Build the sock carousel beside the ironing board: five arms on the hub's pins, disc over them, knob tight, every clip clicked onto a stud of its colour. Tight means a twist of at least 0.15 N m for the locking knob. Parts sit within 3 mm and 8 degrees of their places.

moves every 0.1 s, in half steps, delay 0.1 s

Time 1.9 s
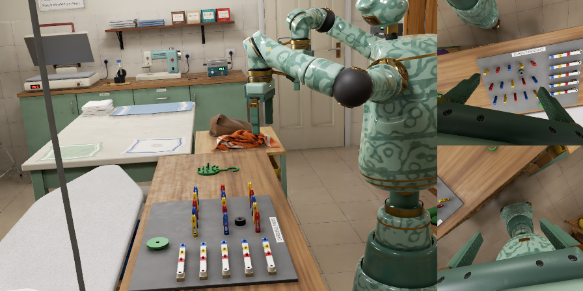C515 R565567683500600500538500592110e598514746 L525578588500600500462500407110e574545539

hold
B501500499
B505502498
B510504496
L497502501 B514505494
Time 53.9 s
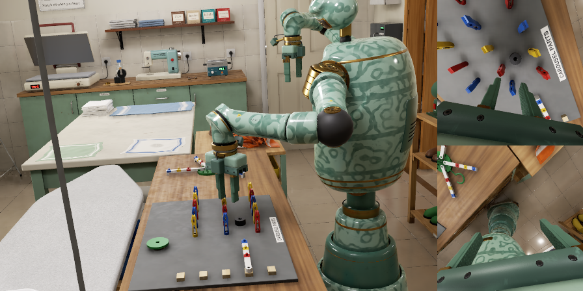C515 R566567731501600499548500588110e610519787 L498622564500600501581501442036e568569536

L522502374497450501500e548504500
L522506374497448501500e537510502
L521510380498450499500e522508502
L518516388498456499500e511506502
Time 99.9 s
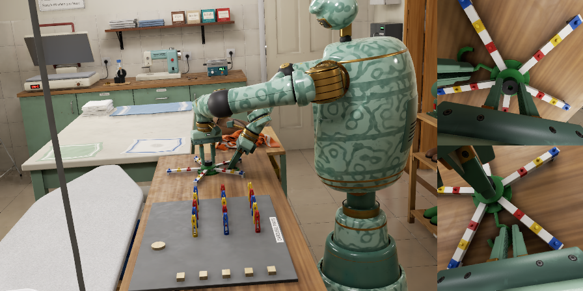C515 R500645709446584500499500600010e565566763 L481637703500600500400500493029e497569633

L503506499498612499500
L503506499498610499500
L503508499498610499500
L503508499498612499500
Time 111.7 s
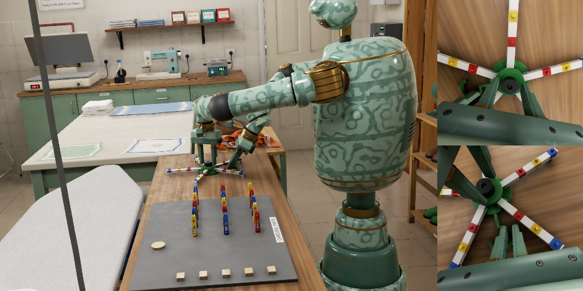C515 R500645709446584501501500600010e565566763 L481638703500600500403500525042e497569634

L500498500501384503500
L501498498502386501500
L503498499502384501500
L502498501500384500500
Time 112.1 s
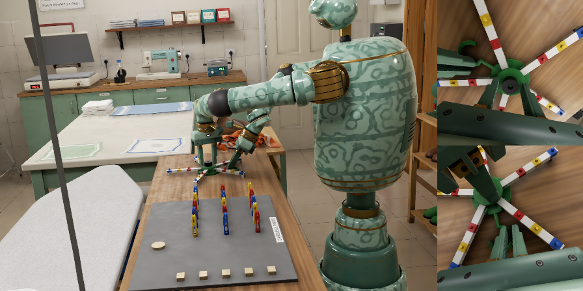C515 R500645709446584501501500600010e565566763 L481638703499600501419500441042e497566634

L502498501500384500500e499476509
L500498500502388501500
L500498500502404501500
L500498500502426501500
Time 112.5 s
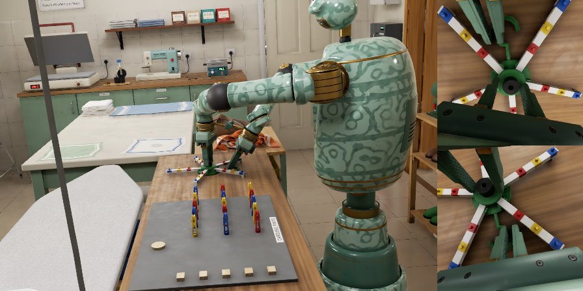C515 R500645709446584501501500600010e565566763 L481638703500600500492500400042e496562635

L501498498502458501500
L501500498500486500500
hold
hold
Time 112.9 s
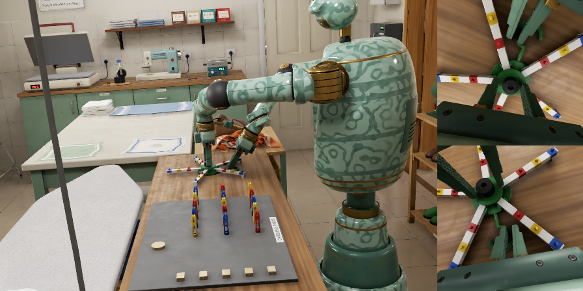C515 R500645709446584501501500600010e565566763 L480638703500600500519500402042e496561635

L503498499
L504498498
hold
hold
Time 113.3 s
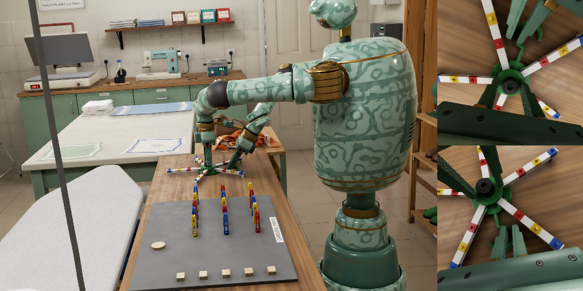C515 R500645709446584501501500600010e565566763 L481638703500600500518500402042e496561635

hold
L503500499500500500460
L503500499500500500460
L501500498500500500471
hold
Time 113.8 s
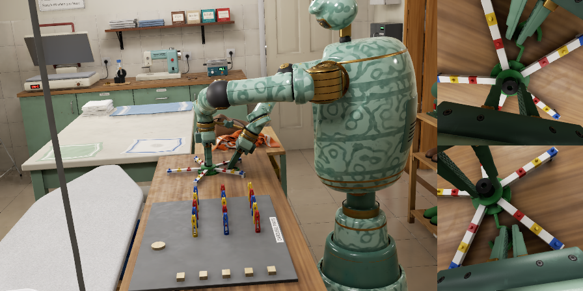C515 R500645709446584501501500600010e565566763 L481638703500600500518500402029e496561635

L500500500500514500500
L500504500500540500500
L500506500500566500500
L498506499498586499500
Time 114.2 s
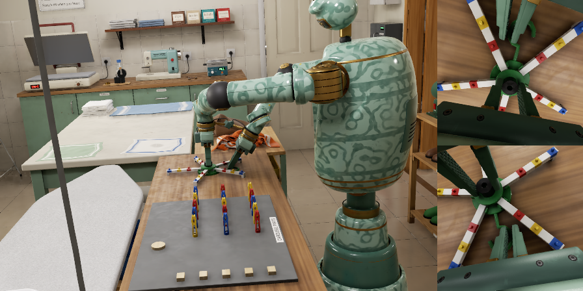C515 R500645709446584501501500600010e565566763 L481638703499600500491500400029e496562635

R498500499 L498506499498598499500
L500506500498602499500
L500506500498604499500e503514499
L500506500498604499500
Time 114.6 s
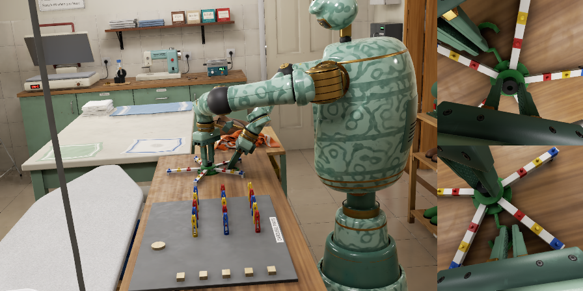C515 R499645709446584501501500600010e565566762 L481638703500600501425500434029e497566634

R499500502 L500506500498604499500
L501506498498604499500
L503506499498596499500
L503506499498576499500
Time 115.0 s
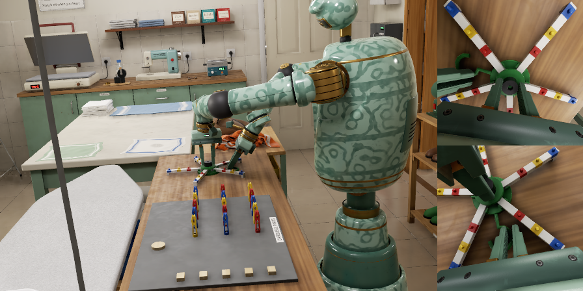C515 R499645709446584501501500600010e565566762 L480638703500600501400500503029e497569633

L503506499498552499500
L503506499498524499500
hold
hold
